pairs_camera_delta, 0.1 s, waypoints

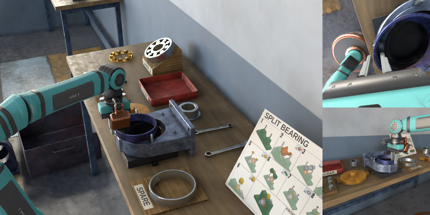R -167 85 1735, 5 86 50, 94 -20 26, 24. Camera 1054, -5 -86 -50

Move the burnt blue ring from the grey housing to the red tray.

position x=+0 y=+7 z=+4 rotation rx=+0.0 ry=-0.5 rz=-0.3
